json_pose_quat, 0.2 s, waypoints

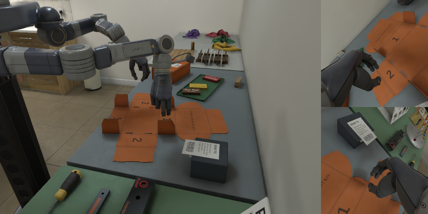R 639 -104 125, 0 22 -98, 2 -97 -22, 20, tips 16 31 123, 23 65 125, 6 65 124, -10 40 64, -21 39 58. L 496 176 142, 0 4 -100, -97 25 1, 21, tips 16 -29 123, 23 -65 125, 6 -66 125, -10 -40 65, -21 -39 59. Base. Camera 665 -838 539, -6 87 -48, 100 6 -1
{"right": {"position": [0.639, -0.104, 0.125], "rotation": [0.111, -0.994, -0.011, 0.001], "gripper": 0.020, "thumb": [0.016, 0.031, 0.123], "index": [0.023, 0.065, 0.125], "middle": [0.006, 0.065, 0.124], "ring": [-0.010, 0.040, 0.064], "little": [-0.021, 0.039, 0.058]}, "left": {"position": [0.496, 0.176, 0.142], "rotation": [0.010, -0.614, 0.789, 0.015], "gripper": 0.021, "thumb": [0.016, -0.029, 0.123], "index": [0.023, -0.065, 0.125], "middle": [0.006, -0.066, 0.125], "ring": [-0.010, -0.040, 0.065], "little": [-0.021, -0.039, 0.059]}, "base": [0.000, 0.000, 0.000]}

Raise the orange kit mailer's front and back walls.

{"right": {"position": [0.640, -0.102, 0.120], "rotation": [0.094, -0.996, -0.011, 0.000], "gripper": 0.022, "thumb": [0.015, 0.025, 0.124], "index": [0.024, 0.068, 0.125], "middle": [0.006, 0.068, 0.125], "ring": [-0.010, 0.040, 0.066], "little": [-0.021, 0.039, 0.059]}, "left": {"position": [0.470, 0.167, 0.133], "rotation": [0.045, -0.494, 0.868, 0.000], "gripper": 0.028, "thumb": [0.015, -0.025, 0.124], "index": [0.024, -0.068, 0.125], "middle": [0.006, -0.068, 0.125], "ring": [-0.011, -0.040, 0.066], "little": [-0.021, -0.039, 0.060]}}
